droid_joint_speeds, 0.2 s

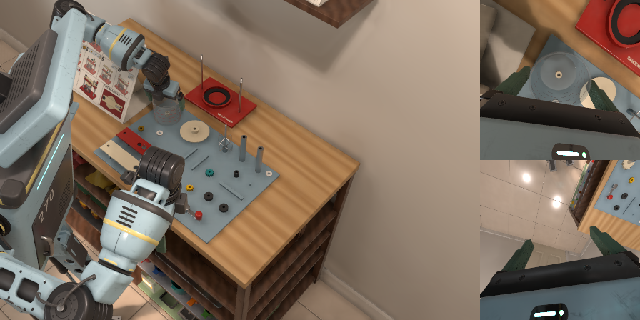R joints 111 25 -68 94 -76 115 -106, 418 -112 398, 0 1 -100, 0 100 1, 110. L joints 98 107 -111 121 63 -73 -81, 234 580 80, 5 25 -97, 98 -20 0, 110. Torso joints 512. Base. Camera 626 -758 1450, -6 63 -77, 99 15 5

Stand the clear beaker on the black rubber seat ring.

[0.00, 0.00, 0.00, 0.00, 0.00, 0.00, 0.00, 0.00, 0.00, 0.00, 0.00, 0.00, 0.00, 0.00, 0.00, 0.17, 0.000, 0.000, 0.000, 0.00]
